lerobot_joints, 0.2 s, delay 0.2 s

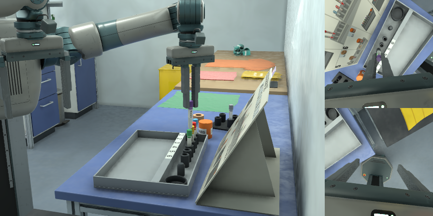R joints 104 13 -78 113 -72 98 -77, 442 25 229, 0 0 -100, 0 -100 0, 128. L joints -53 110 64 113 103 -93 26, 498 445 182, 0 1 -100, -24 -97 -1, 15. Torso joints 611. Base. Camera 1331 -247 472, -79 56 -27, 58 81 -1
{"right_j1.pos": 103.9, "right_j2.pos": 13.4, "right_j3.pos": -78.5, "right_j4.pos": 113.4, "right_j5.pos": -71.6, "right_j6.pos": 97.8, "right_j7.pos": -77.3, "right_grip.pos": 100, "left_j1.pos": -53.3, "left_j2.pos": 109.5, "left_j3.pos": 63.6, "left_j4.pos": 113.1, "left_j5.pos": 103.4, "left_j6.pos": -93.3, "left_j7.pos": 26.2, "left_grip.pos": 12, "t1.pos": 610.5, "forward.pos": 0.0, "left.pos": 0.0, "turn_left.pos": 0.0}

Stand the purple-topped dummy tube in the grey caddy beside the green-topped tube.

{"right_j1.pos": 104.0, "right_j2.pos": 13.3, "right_j3.pos": -78.5, "right_j4.pos": 113.4, "right_j5.pos": -71.6, "right_j6.pos": 97.8, "right_j7.pos": -77.3, "right_grip.pos": 100, "left_j1.pos": -50.4, "left_j2.pos": 112.5, "left_j3.pos": 54.1, "left_j4.pos": 114.4, "left_j5.pos": 103.0, "left_j6.pos": -85.5, "left_j7.pos": 27.3, "left_grip.pos": 8, "t1.pos": 610.4, "forward.pos": 0.0, "left.pos": 0.0, "turn_left.pos": 0.0}
